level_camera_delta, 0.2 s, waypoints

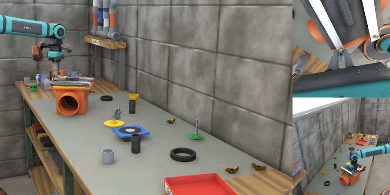R -483 349 1944, 0 100 0, -19 0 -98, 18. Camera 547, 1 24 97, 100 -2 0

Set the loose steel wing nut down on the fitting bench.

R527474489501499500482
